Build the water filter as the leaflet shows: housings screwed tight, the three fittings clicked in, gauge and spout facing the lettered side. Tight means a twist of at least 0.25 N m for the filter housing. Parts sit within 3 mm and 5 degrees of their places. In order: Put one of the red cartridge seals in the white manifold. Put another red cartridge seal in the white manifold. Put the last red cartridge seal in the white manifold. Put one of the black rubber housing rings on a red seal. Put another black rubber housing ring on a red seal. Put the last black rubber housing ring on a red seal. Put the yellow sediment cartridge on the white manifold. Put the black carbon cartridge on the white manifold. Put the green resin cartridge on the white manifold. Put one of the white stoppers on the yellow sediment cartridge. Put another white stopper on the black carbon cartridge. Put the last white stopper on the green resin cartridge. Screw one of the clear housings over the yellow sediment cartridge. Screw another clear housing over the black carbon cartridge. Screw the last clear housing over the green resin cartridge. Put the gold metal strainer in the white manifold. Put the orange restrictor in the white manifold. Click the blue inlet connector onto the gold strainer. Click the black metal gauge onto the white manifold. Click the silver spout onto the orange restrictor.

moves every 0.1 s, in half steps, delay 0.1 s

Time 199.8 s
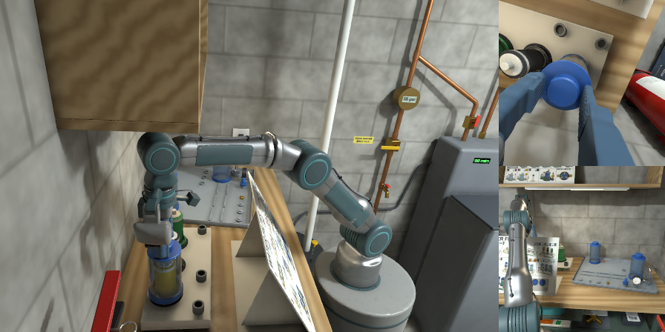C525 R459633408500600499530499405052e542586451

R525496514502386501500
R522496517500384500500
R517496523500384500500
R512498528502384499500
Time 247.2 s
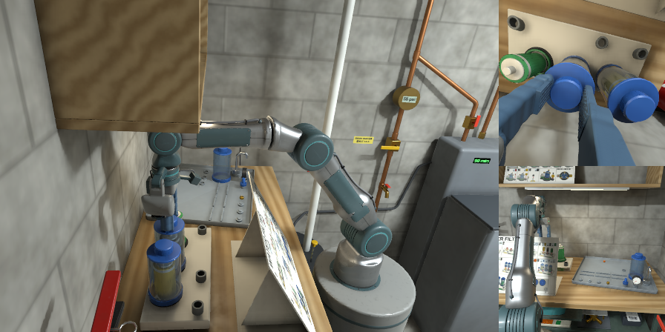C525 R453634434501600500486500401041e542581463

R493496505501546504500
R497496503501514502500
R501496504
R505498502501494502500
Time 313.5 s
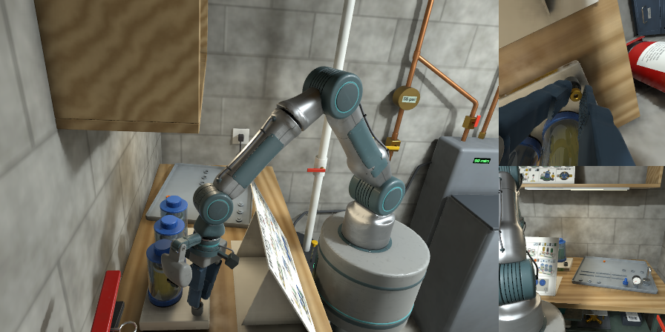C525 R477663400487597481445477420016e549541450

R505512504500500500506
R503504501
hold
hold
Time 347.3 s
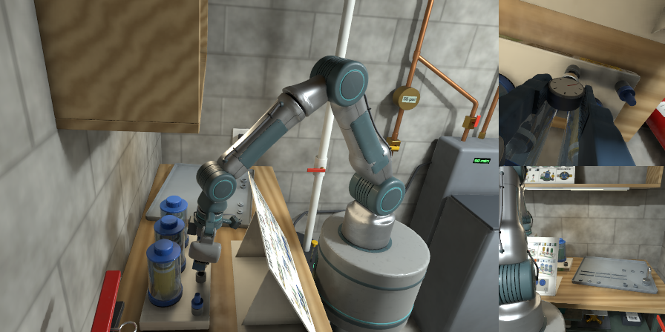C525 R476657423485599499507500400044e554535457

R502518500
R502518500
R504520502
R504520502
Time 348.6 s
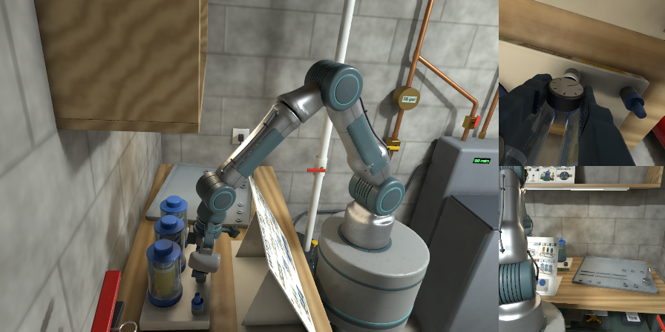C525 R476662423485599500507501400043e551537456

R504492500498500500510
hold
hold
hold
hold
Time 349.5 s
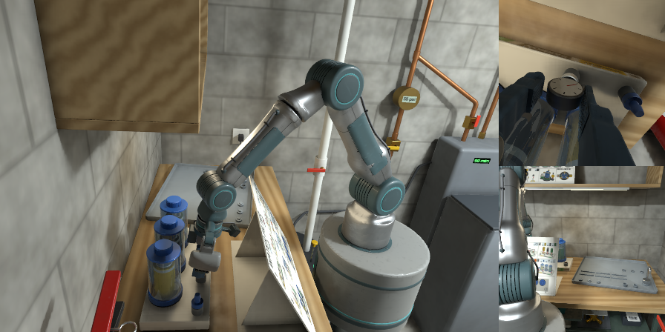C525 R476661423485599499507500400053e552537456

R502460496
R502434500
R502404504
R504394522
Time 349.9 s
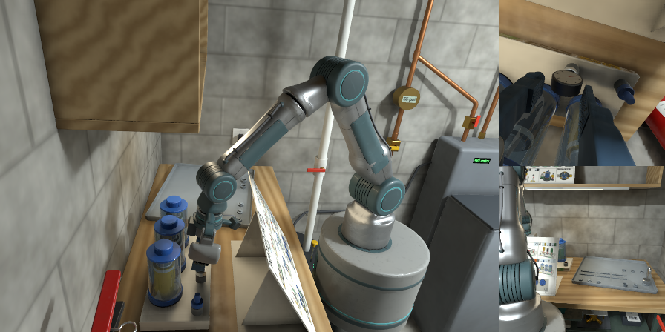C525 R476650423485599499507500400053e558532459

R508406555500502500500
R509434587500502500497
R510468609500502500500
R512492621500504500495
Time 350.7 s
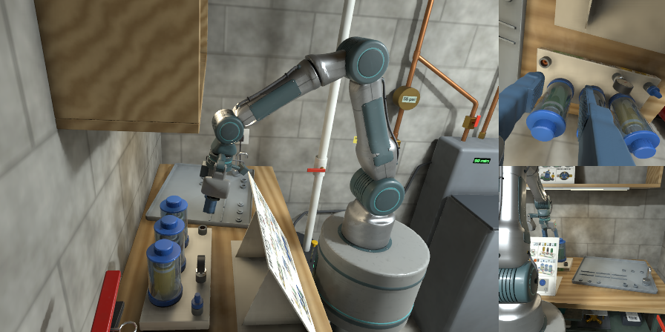C525 R479633463483599498505499400051e572523478

R512498625504504500495
R513498623502504500493
R512498624
R512500624502502502500
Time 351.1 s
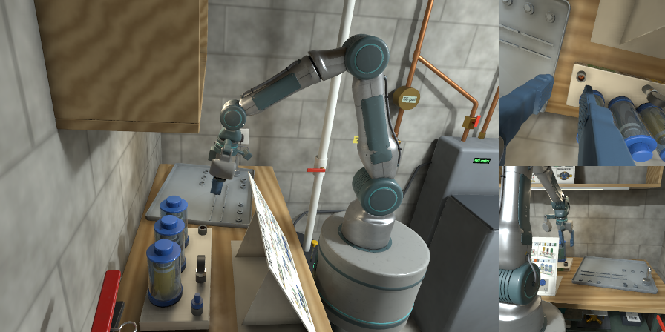C525 R481633489483598498503499400041e574523486

R513500624
R513500624504504500496
R511500624504504500500
R510498624502504502500
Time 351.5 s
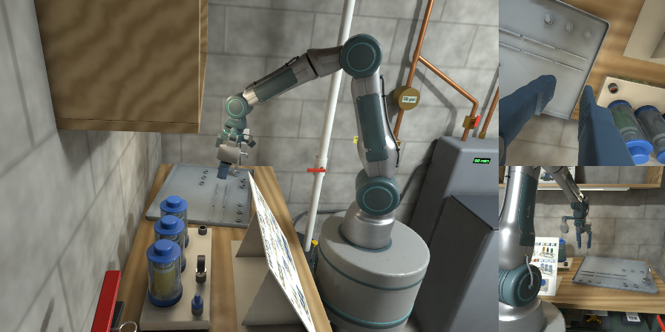C525 R483633516482598499501499400038e574523493

R511498624
R510500624502502500496
R510500622504504500500
R511500624
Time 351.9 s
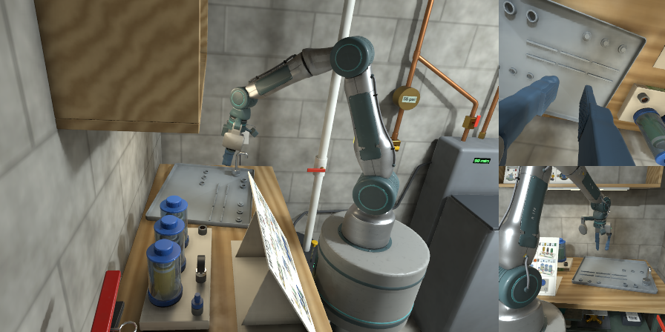C525 R485633543481598499499499400033e570526503

R512498622502502502500
R512500622502504502496
R510500622
R509500622
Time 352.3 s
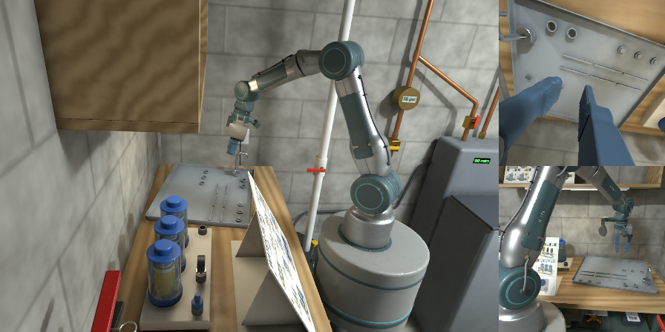C525 R487633570480598500497499400029e566532516

R510500622502504500500
R510508616502504502496
R511522606
R508536578
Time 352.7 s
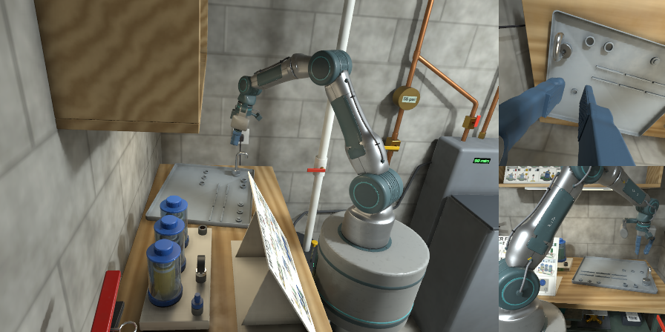C525 R489634596479598500495499400025e562541531

R502546534502502500500
R500536502
R500516494
hold
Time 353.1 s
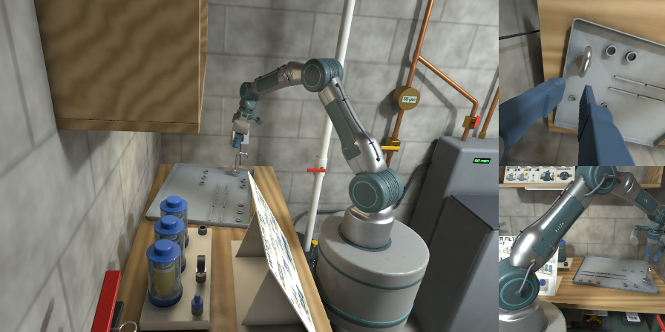C525 R489643603479598500495499400025e560545535

hold
hold
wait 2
R500496494
R500496492
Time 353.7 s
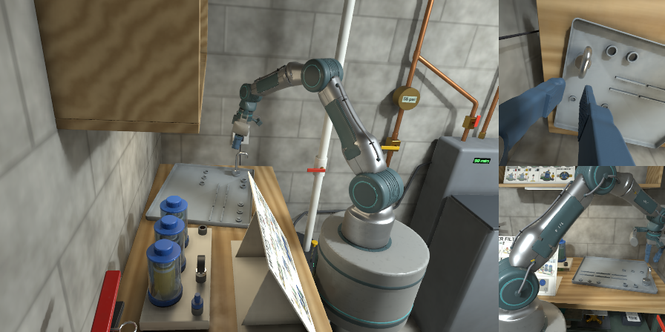C525 R489643604479598501494500400025e560545535

hold
hold
hold
R502514498500498500500
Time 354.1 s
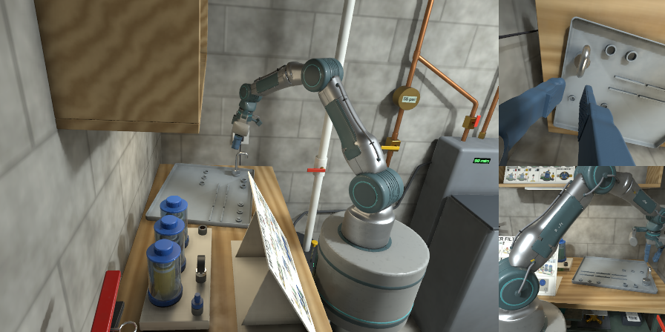C525 R489643603479598501494500400025e560545535

R502532498500496500500
R504548500
R504554500502498500500
R502560498
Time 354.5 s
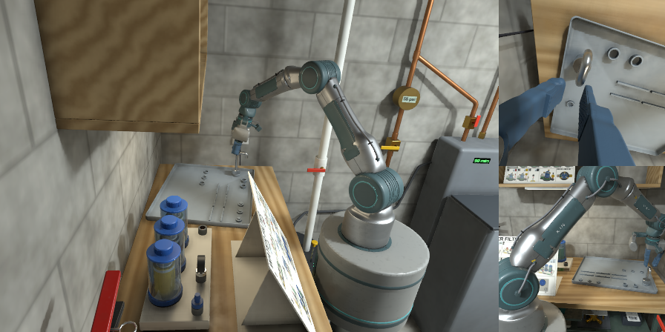C525 R490653603479598501497500400025e558548538

R500558496
R502552496
R502544498
R502532500
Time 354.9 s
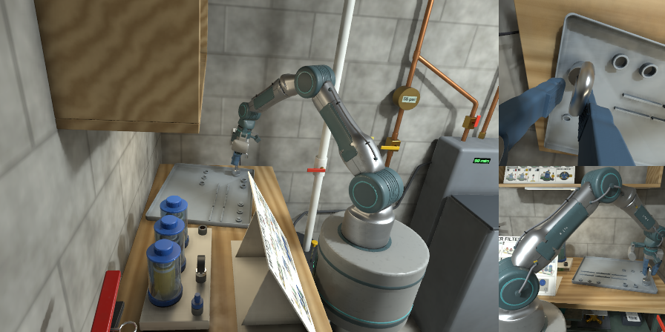C525 R489665603479598501497500400025e555552541

R502520500
R502506498
hold
hold
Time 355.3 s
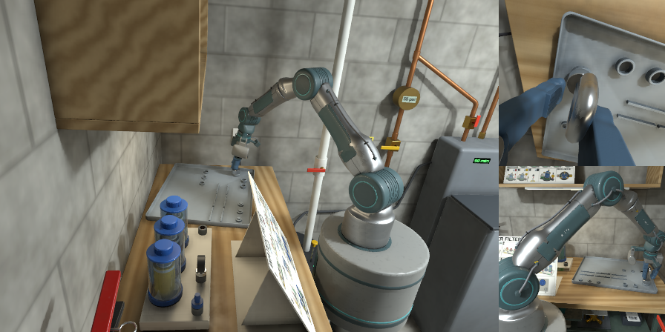C525 R490668604479598501497500400025e555554542

R500498498500498500474
hold
hold
hold
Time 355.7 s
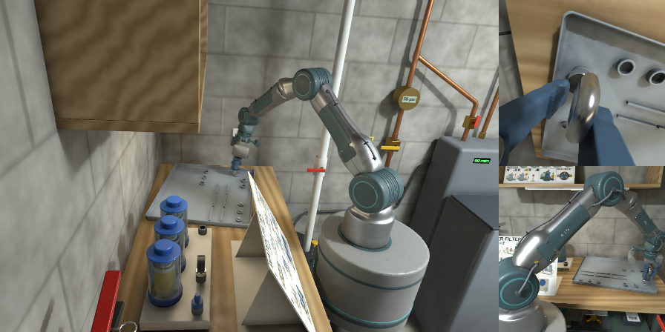C525 R489668604479598501498500400011e555554542

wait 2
R502494498
R502484498
R502472496
R502462496
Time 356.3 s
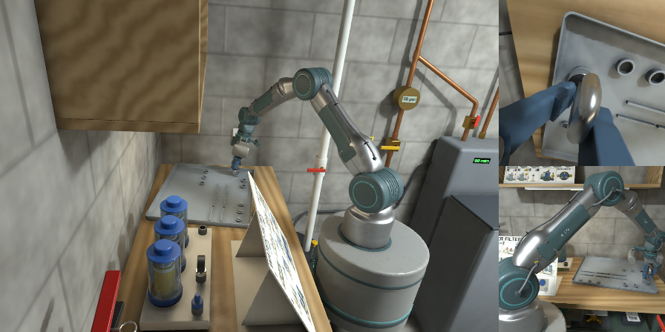C525 R490667604479598501498500400011e555553541

R502460498
R500472498
hold
hold
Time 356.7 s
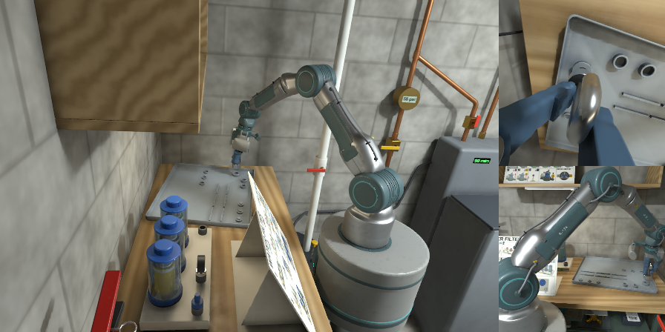C525 R490661604479598501498500400011e556551540

hold
R500482484
R497466466
R491460434
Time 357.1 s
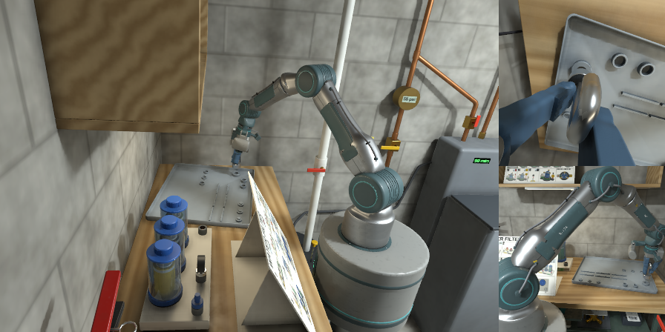C525 R489659602479598501498500400011e557548537

R486468404500498500500
R481476384498496500500
R480480380498496500500
R481486380498496500500
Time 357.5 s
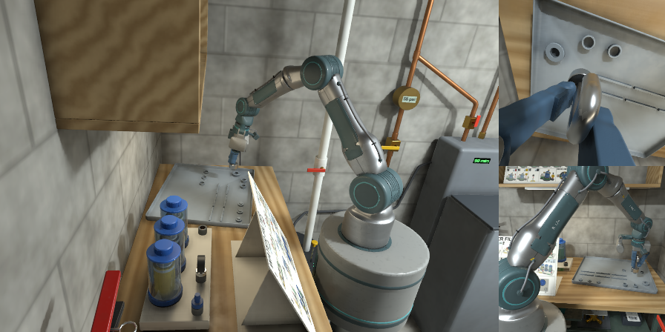C525 R486653581479598501499500400011e559539524

R482490378498496500500
R480492378498496500500
R481492378498496500500
R482492378498496500500
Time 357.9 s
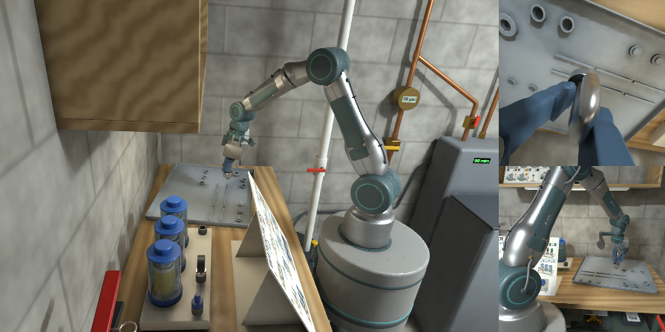C525 R481651555479598500502500400011e560533511

R481492380500496500500
R480492379498496500500
R480492379498496500500
R481492379498496500500
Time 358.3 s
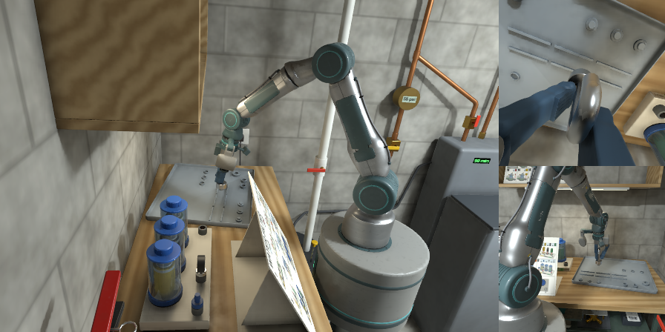C525 R477650529480598500504501400011e560530499

R482492379498496500500
R481494381498496500500
R482496381498496500500
R482500382
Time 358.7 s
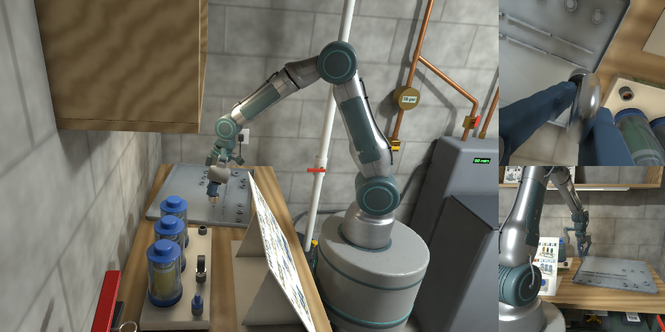C525 R473650503480598499507501400011e560529489

R482504390498496500500
R486508419
R493512447
R498508476
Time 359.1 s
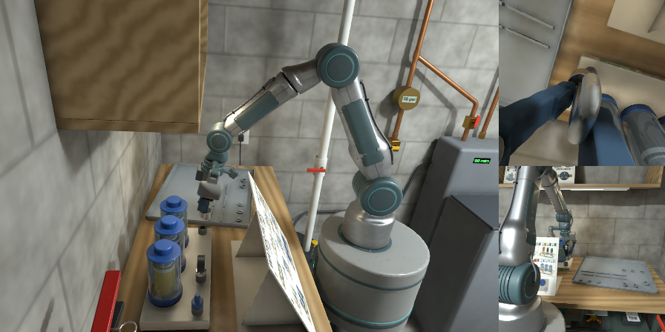C525 R469651482481598499509501400011e557530482

hold
R502496502
hold
hold
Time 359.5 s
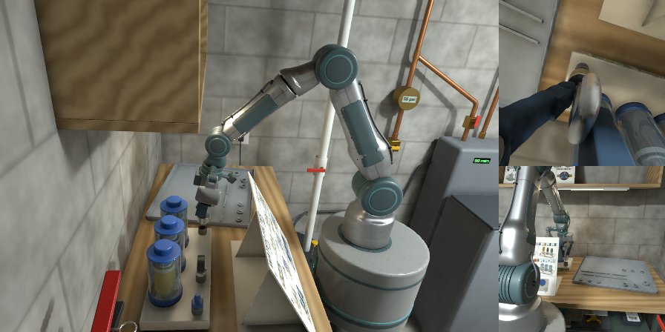C525 R469652480480598498509500400011e556530482

hold
R504496502
R504498504
R504498504
hold
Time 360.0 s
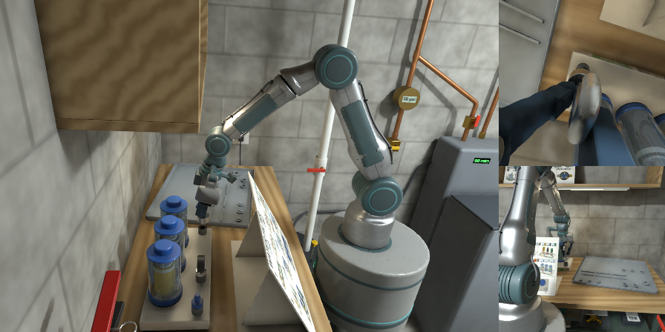C525 R469652480480598498509500400011e556530482

hold
R502504500
R500514498
R498518498
R500518500
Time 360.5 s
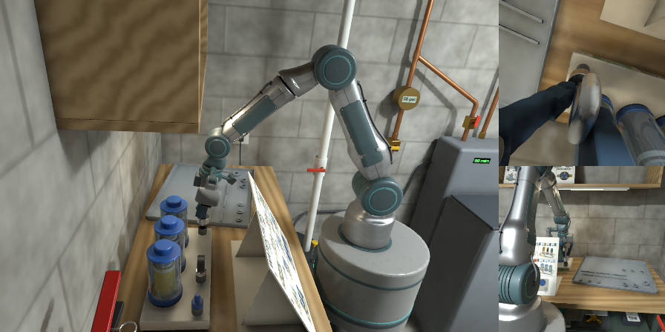C525 R469655480481598498509500400011e554531482

R502518500
R504520500
R504520500
R504518502
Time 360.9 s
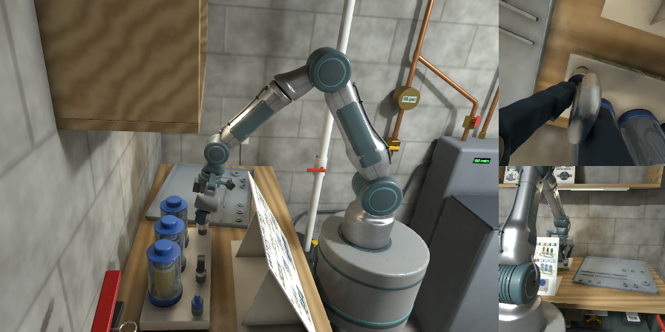C525 R468659480480598499509500400011e552533482

R502518500
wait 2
R504518500
R504516500
R504504500
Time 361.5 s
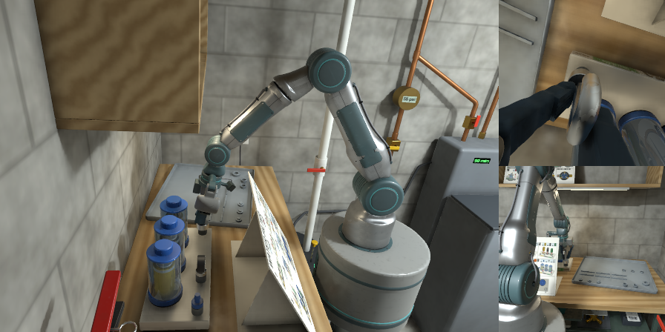C525 R468659480480598499509500400011e551533482

R504492500
R504490500
hold
hold
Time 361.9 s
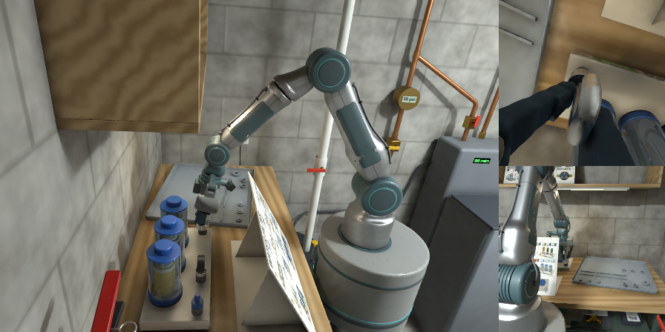C525 R468659480480598499509500400011e552533482

R504490500498500500510
hold
hold
hold
R502496500
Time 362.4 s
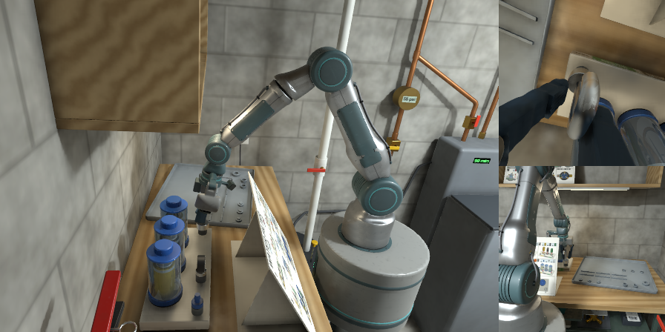C525 R469658480480598498509500400021e553532482

R502492496
R503480494
R502464496
R504440500
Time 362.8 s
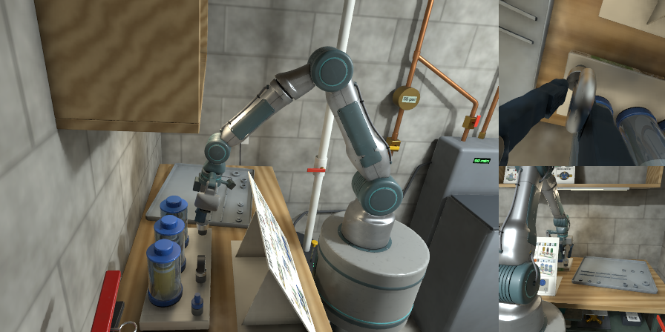C525 R468655479480598498509500400021e555531482

R504414500
R502396500
R502388500
R513396511
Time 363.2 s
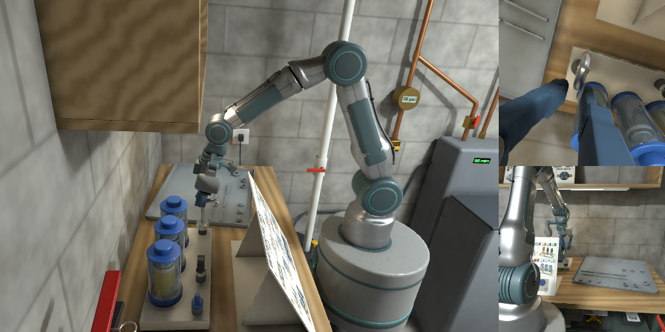C525 R469637479480598498509499400021e566526482

R536412529
R547434536500500500540
R543460532500500500540
R530482521500500498540
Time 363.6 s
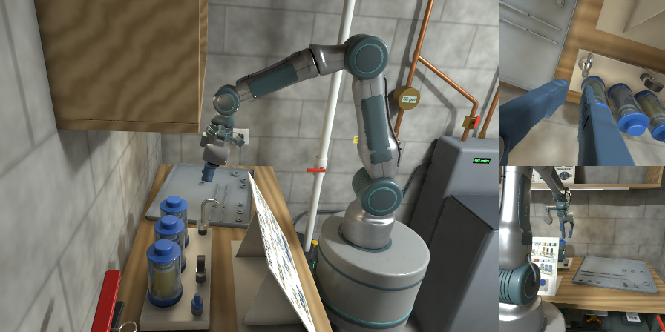C525 R476619484479598498509499400021e578522483

R513494509500500498540
R504498502502500500540
R502498500502500500529
hold
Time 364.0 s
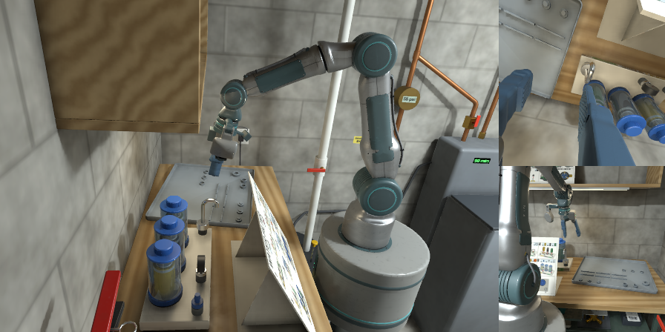C525 R478619486480598498509500400084e579521484

hold
hold
hold
hold
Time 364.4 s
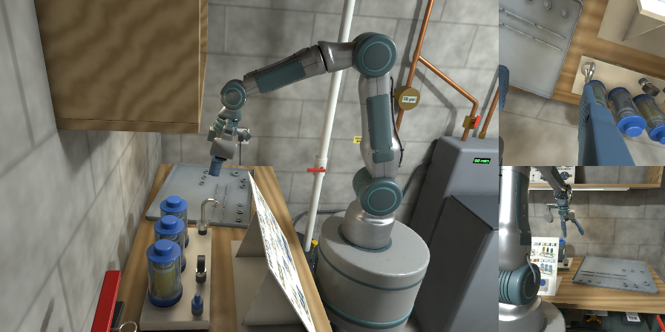C525 R478618486480598498509500400090e579521484

hold
hold
hold
hold
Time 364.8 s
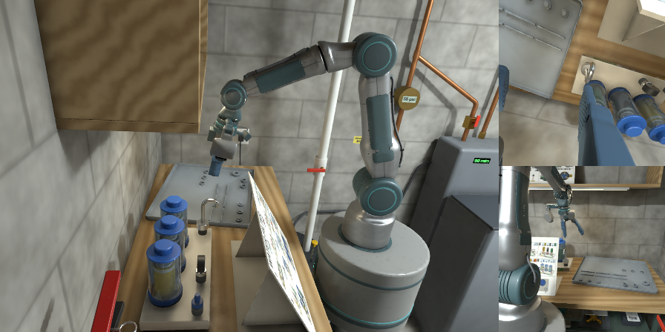C525 R478618486480598498509500400090e579521484

done
